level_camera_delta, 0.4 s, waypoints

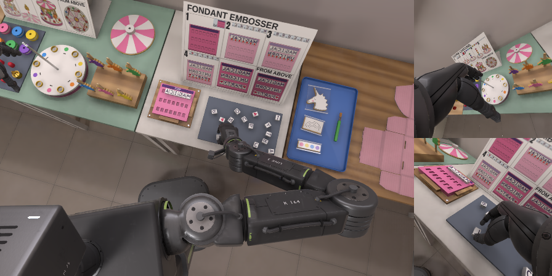R 32 864 180, -26 96 0, 3 1 100, 12, tips 12 22 105, 13 57 106, 6 36 62, -9 34 55, -18 33 50. L -499 559 291, 0 100 0, 17 0 -99, 81, tips 13 10 103, 18 -89 104, 3 -90 105, -11 -90 102, -24 -88 86. Base. Camera 909, -1 98 20, 100 1 0

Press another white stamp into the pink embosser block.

R500512500500500499500t500500500i500500500m500500500r500500500l500500500 L500500500 B500500500
